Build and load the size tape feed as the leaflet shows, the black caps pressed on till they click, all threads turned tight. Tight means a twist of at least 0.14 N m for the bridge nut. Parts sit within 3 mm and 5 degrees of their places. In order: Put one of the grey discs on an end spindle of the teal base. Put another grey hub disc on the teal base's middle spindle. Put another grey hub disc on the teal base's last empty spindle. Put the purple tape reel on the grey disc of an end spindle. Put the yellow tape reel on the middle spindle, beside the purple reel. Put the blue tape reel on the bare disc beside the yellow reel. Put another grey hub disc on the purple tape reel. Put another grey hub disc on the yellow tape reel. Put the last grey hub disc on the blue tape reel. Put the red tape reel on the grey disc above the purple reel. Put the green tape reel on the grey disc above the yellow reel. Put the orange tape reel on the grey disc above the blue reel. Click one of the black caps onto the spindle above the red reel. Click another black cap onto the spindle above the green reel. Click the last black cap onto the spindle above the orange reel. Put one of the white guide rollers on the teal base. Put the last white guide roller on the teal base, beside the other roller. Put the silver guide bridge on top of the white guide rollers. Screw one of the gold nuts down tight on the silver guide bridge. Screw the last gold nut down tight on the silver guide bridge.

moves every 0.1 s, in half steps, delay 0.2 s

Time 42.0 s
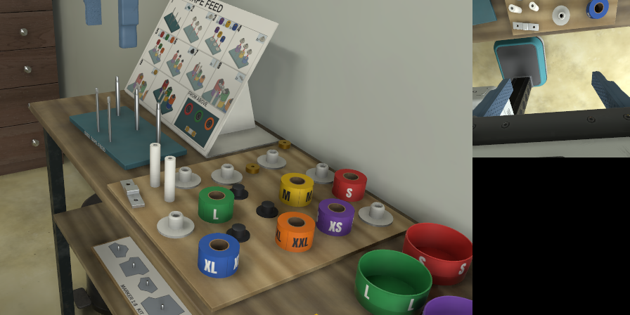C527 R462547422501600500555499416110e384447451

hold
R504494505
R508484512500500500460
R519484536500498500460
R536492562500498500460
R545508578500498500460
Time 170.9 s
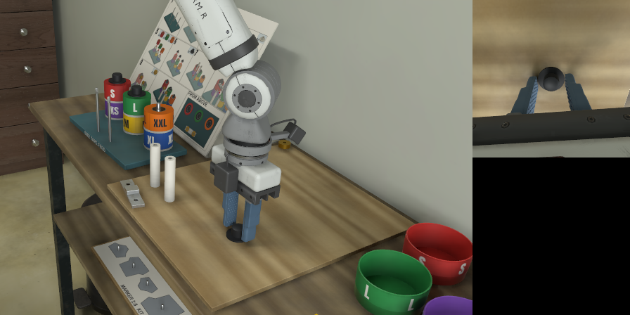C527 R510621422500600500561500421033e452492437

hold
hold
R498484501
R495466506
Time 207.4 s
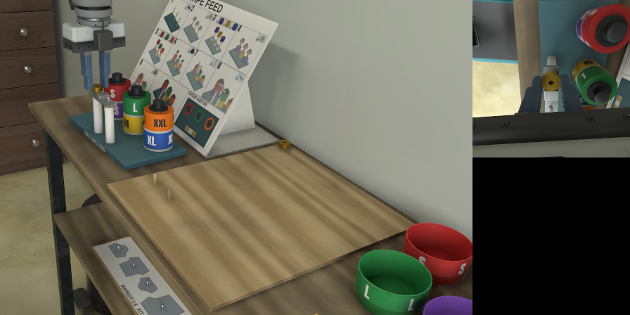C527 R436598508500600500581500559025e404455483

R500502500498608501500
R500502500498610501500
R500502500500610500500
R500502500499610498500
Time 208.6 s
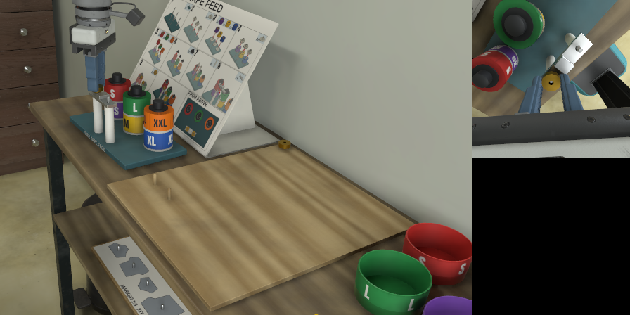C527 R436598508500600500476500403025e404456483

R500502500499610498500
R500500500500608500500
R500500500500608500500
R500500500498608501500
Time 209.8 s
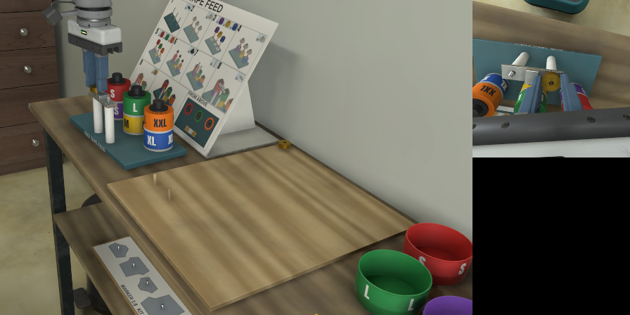C527 R436598508500600501423500564025e404456483

R501500502500432500500
R500500500500406500500
R500498500500394500500
R500498500500392500500
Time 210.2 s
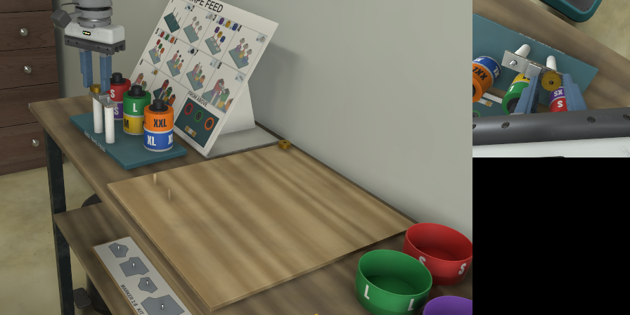C527 R436598508500600500408500540032e404456484

R500500500501392502500
R500500500501392502500
R500500500501392502500
R498500501502392499500
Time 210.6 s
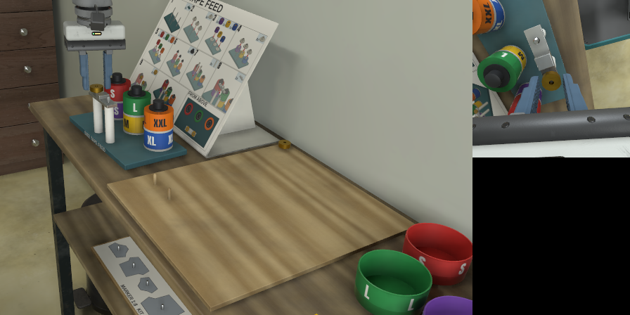C527 R436598508500600500408500461032e404456484

R500500500502392499500
R500500500500392500500
R500500500501392502500
R500500500501392502500
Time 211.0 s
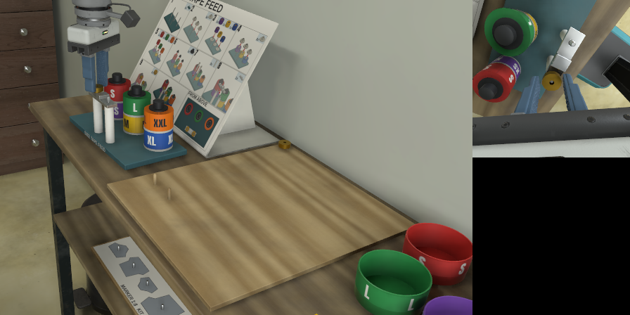C527 R436598508500600500465500406032e404456484

R499500498500392500500
R500500500500392500500
R500498500500392500500
R500498500500392500500
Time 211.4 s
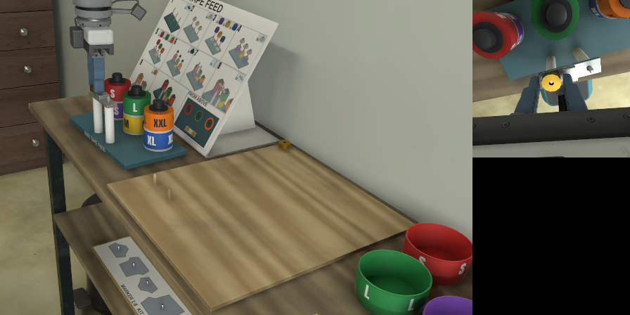C527 R436598508500600500553500415032e404456484

R500500500501392502500
R500500500501392502500
R500500500502392499500
R500500500502392499500
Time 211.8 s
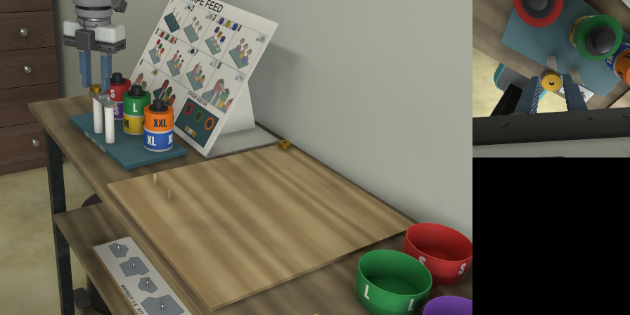C527 R436598508500600500598500480032e404456484

R500500500500392500500
R500500500500392500500
R500500500501392502500
R499500498501392502500
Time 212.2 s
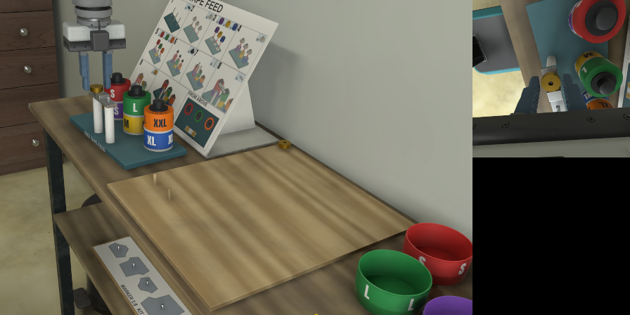C527 R436598508500600500582500558032e404456484

R500500500500392500500
R500498500502392499500
R500498500502392499500
R500500500500408500491
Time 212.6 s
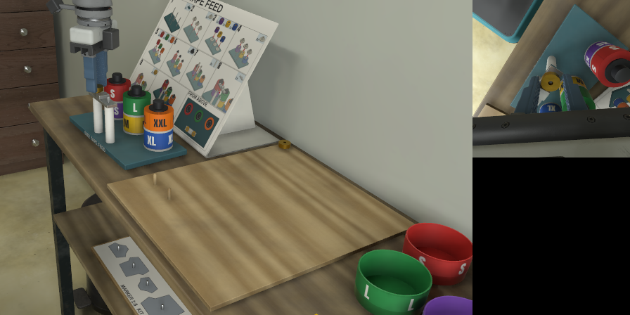C527 R436598508500600500524500597032e404456484

R500500500500484500500
R500500500500566500500
R498500501500604500500
R498500501500612500500
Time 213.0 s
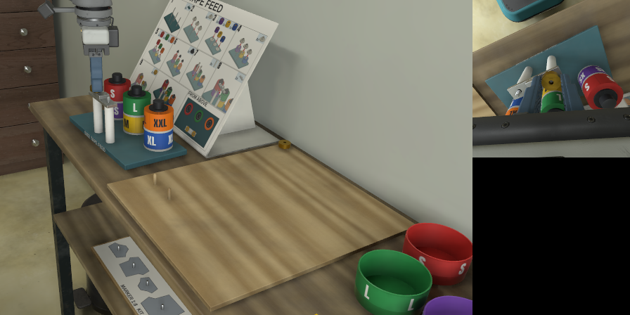C527 R436598508500600500472500596026e404456484

R498500501500614500500
R499500502498614501500
R499500502498612501500
R501500502500612500500
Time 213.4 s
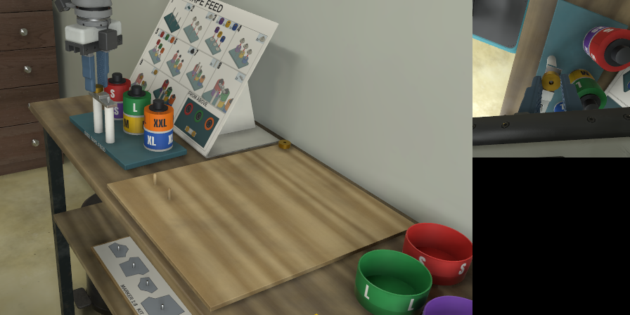C527 R436598508500600500549500587025e404456484

R501500502499612498500
R501500502499612498500
R501500502500612500500
R501500502500612500500
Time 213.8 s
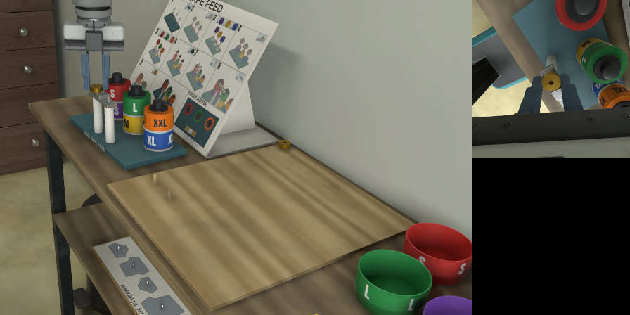C527 R436598508500600499599500511025e404456484

R501500502500612500500
R501500502499610498500
R501500502499610498500
R501498502500610500500
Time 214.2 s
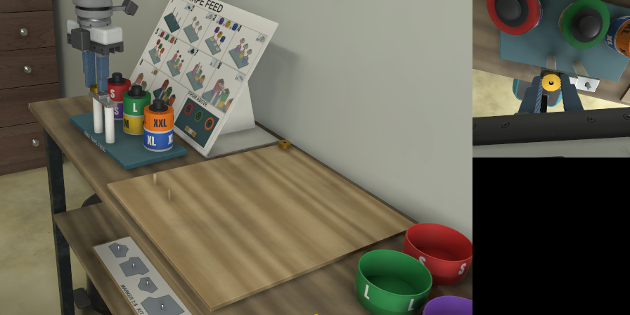C527 R436598508500600500575500434025e405456484

R501498502500612500500
R501498502499612498500
R501498502499610498500
R501498502500610500500
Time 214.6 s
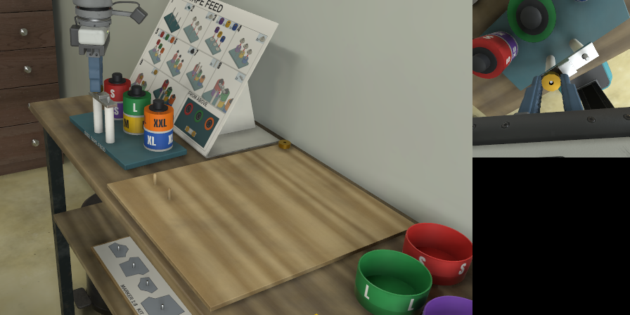C527 R436598508499600500501500400025e405456484

R501498502500612500500
R501498502499612498500
R501498502499610498500
R501498502499610498500
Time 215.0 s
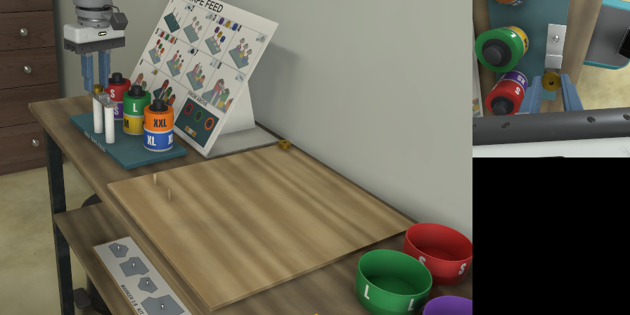C527 R436598508499600500426499432025e405456484

R501498502499610498500
R501498502499610498500
R501498502502612499500
R500498500502604499500
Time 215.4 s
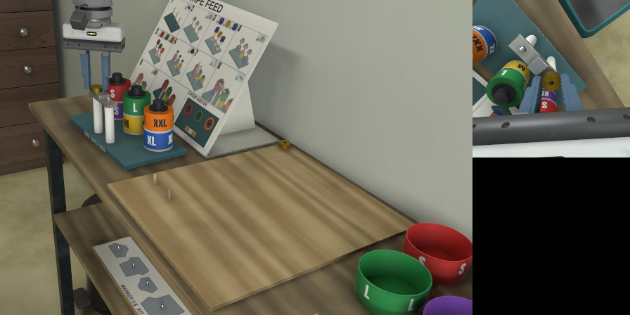C527 R436598508500600500400500508025e404456484

R500498500500564500500
R500498500500522500500
hold
hold
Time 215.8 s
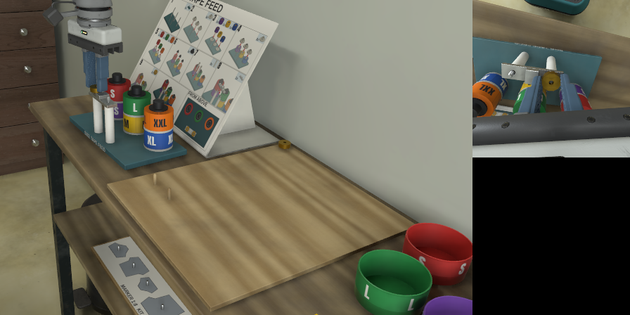C527 R436598508500600500423499563025e405456484

hold
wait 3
R500496500500484500507
R500496500500464500500
R498498501500434500500
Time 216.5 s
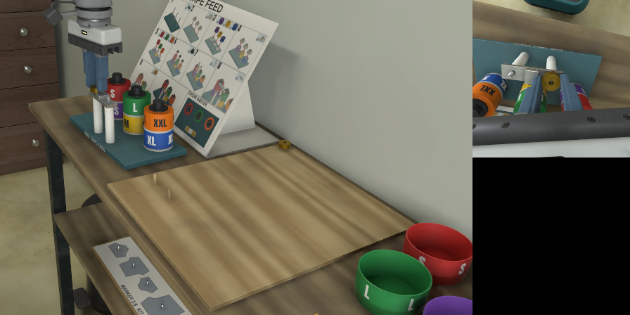C527 R436598508500600501422500562025e404456484

R498500501500406500500
R500500500500394500500
R500500500500392500500
R500500500501392502500
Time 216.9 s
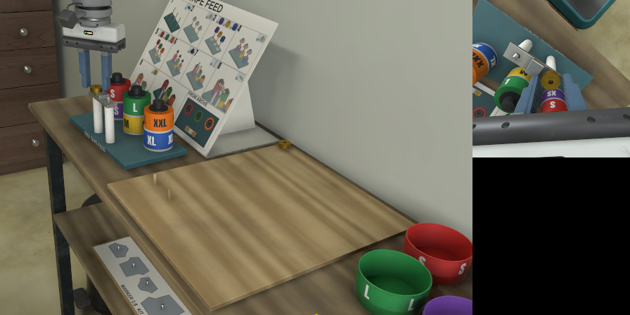C527 R436598508500600500401500511032e404455484

R500500500501392502500
R500500500502392501500
R500498500502392501500
R500498500500392500500
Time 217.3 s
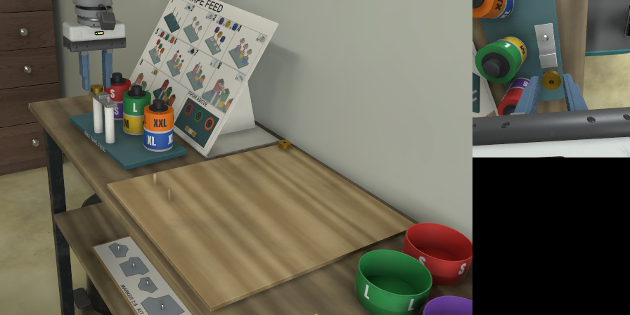C527 R436598508500600500424500435032e404456484

R500500500500392500500
R500500500500392500500
R500500500500392500500
R500500500501392502500
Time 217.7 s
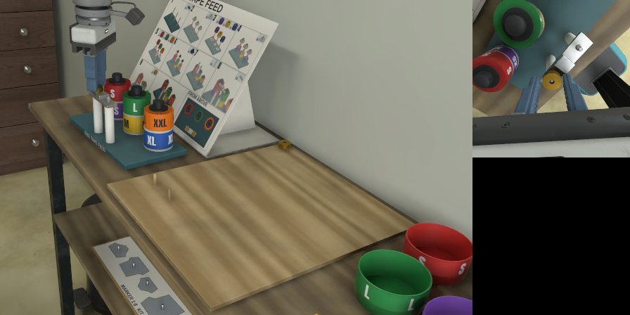C527 R436598508500600500495500400032e404455484

R500500500501392502500
R500500500502392499500
R500500500502392499500
R499498498500392500500
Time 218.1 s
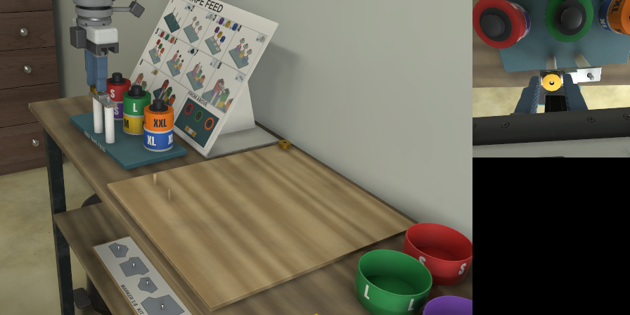C527 R436598508500600500569500428032e404456484

R500500500500392500500
R500500500500392500500
R500500500501392502500
R500498500501392502500
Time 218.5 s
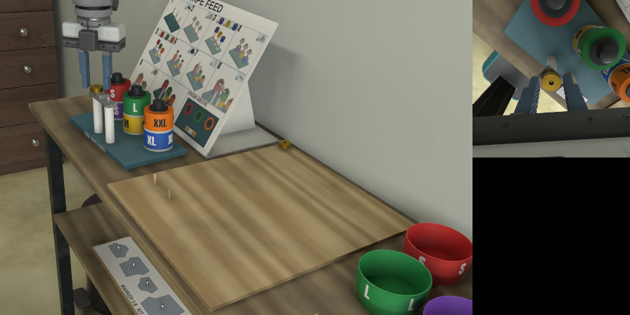C527 R436598508500600500600500501032e404455484

R500500500500392500500
R500500500500392500500
R500500500500392500500
R500500500502392499500
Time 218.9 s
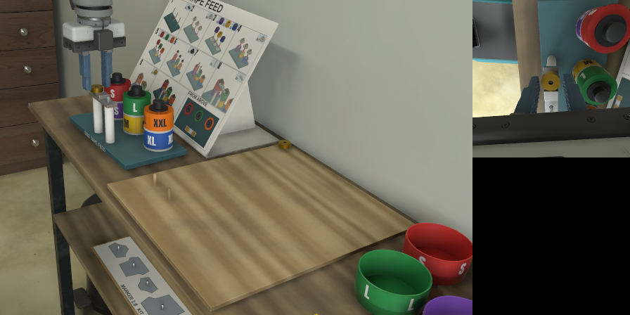C527 R436598508500600500568500573032e404456484

R500500500502392501500
R499498498501392502500
R500500500500408500491
R500500500500484500500
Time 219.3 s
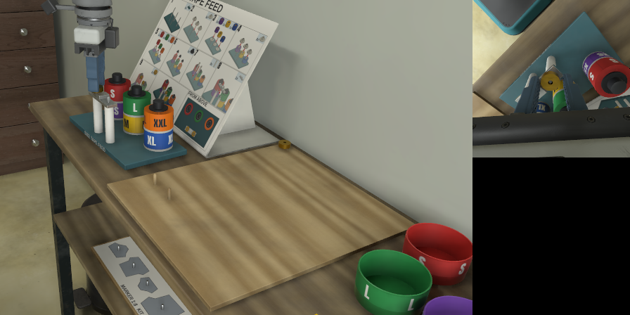C527 R436598508500600500494500600032e404456484

R500500500500566500500
R500500500500604500500
R498498501499612498500
R498498501499612498500
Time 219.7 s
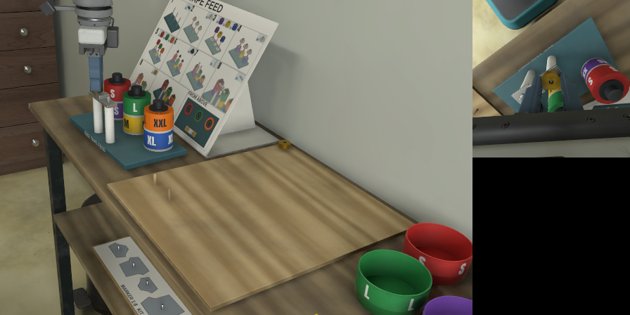C527 R436598508500600500489500599025e404456484

R499498502500612500500
R499498502500614500500
R499500502500614500500
R499500502500612500500
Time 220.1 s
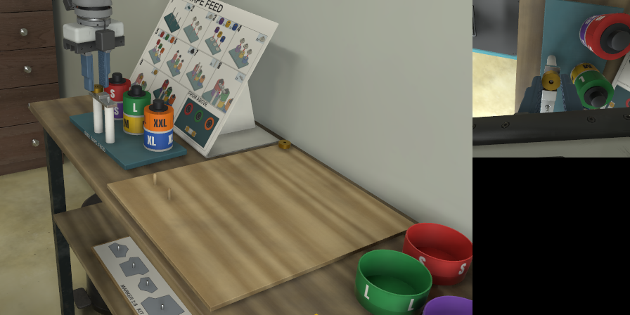C527 R436598508500600500566500575025e404455484

R499498502500612500500
R501498502500612500500
R501498502500612500500
R501500502500612500500
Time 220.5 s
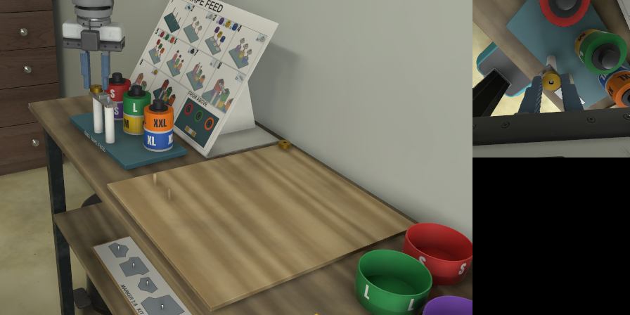C527 R436598508500600500600500491025e404455484

R501500502500612500500
R501498502500612500500
R501498502500610500500
R501498502499610498500
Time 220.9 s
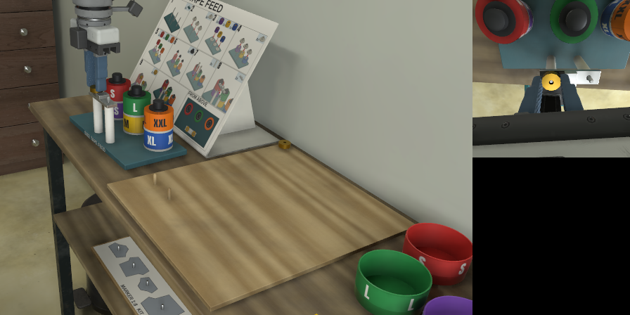C527 R436598508500600500560500420025e404456484

R499498502499612498500
R499498502500612500500
R499498502500610500500
R499498502500610500500
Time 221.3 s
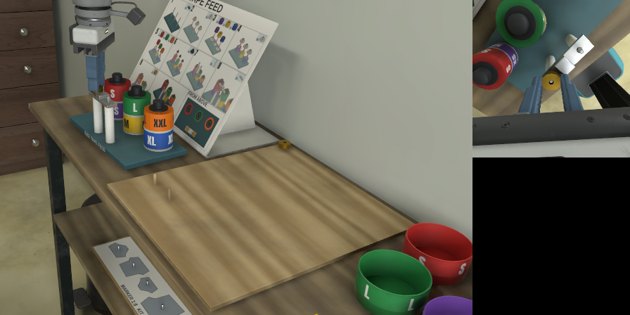C527 R436598508500600500480500402025e404456484

R501498502500612500500
R501498502500612500500
R501498502499610498500
R501498502499610498500
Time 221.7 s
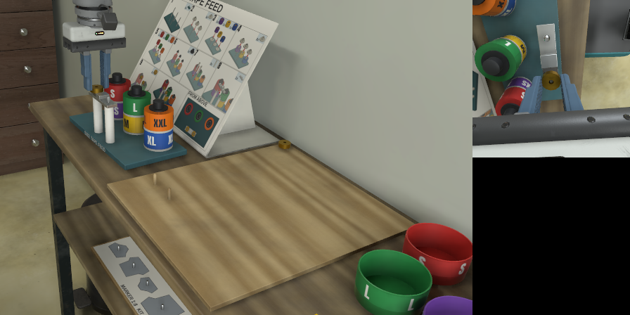C527 R436598508500600500414500449025e404456484

R500498500500610500500
R500498500500612500500
R500498500499604498500
R500498500499564498500
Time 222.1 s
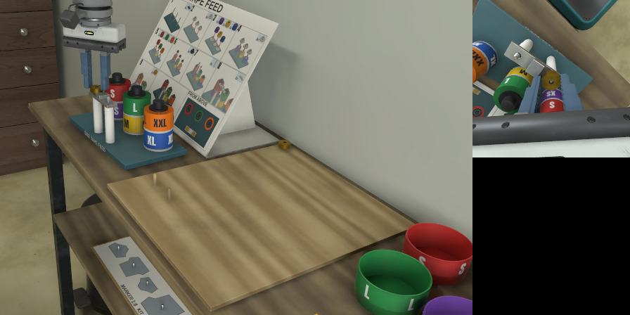C527 R436598508500600500404500529025e404456484

R500498500500522500500
R500498500500504500500
hold
hold
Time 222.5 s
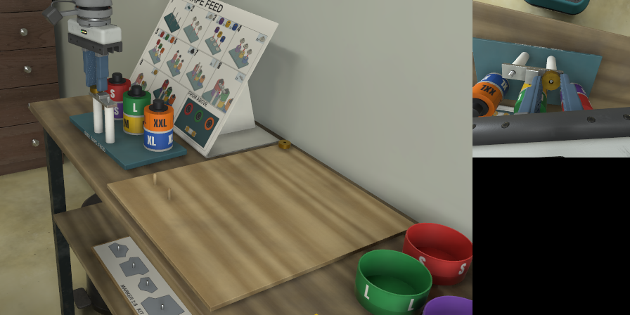C527 R436598508500600500423500564025e404455484

R498498501500484500507
R498498501500462500500
R500500500501432502500
R500500500501406502500
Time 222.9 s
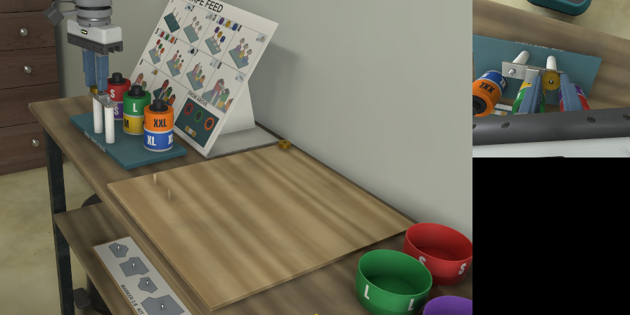C527 R436598508500600500418500557025e404455484

R500500500502394499500
R498498501502392499500
R498498501500392500500
R500500500501392502500
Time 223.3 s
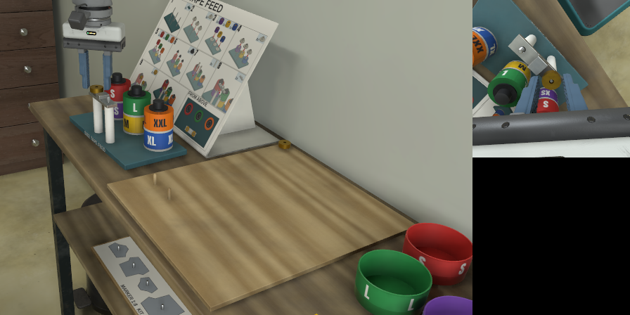C527 R436598508500600501400500491032e404455483

R502500499501392502500
R500500500500392500500
R500500500500392500500
R500500500501392502500
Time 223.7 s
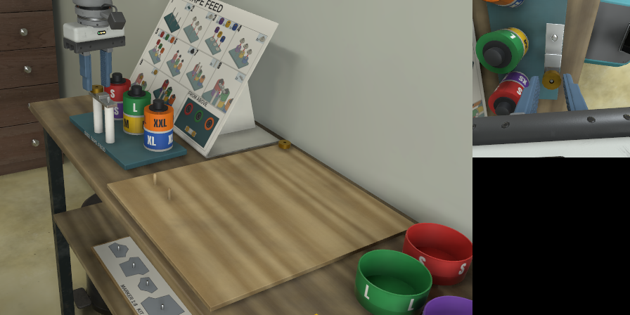C527 R436598508500600500438500421032e404455483

R500500500501392502500
R500500500502392499500
R500500500502392499500
R499500498500392500500
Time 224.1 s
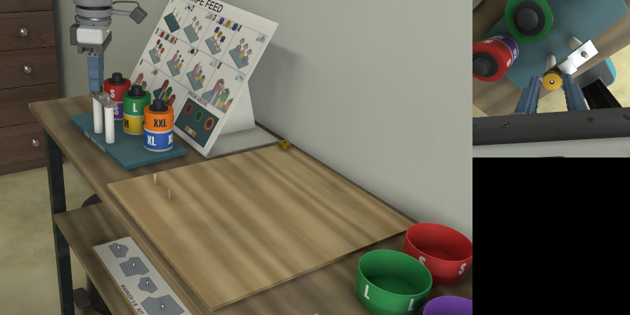C527 R436598508500600500515500401032e404456484

R500500500500392500500
R500500500500392500500
R500498500500392500500
R500498500501392502500
